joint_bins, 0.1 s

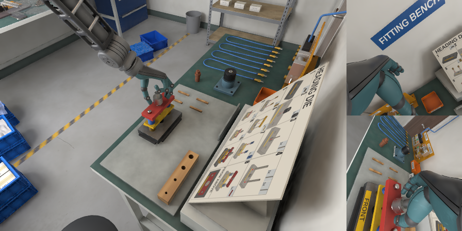R joints -3 100 -74 124 -90 -20 112, 211 -389 159, 28 -16 -94, 46 89 -2, 52, tips 15 13 124, 24 80 125, 7 80 125, -10 41 66. L joints 92 16 -85 112 57 -98 92, 456 -57 496, 0 0 -100, -100 0 0, 96, tips 15 12 123, 21 -106 124, 4 -106 125, -13 -107 122. Torso joints 624. Camera 571 -803 658, -39 55 -74, 83 56 -3

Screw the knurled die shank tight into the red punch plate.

118 129 141 125 87 136 169 139 128 128 128 128 128 128 128 128 128 128 128 128 128 128 128 128 128 128 128 255 128 128 128 128 128 128 128 128 128 128 128 128 128
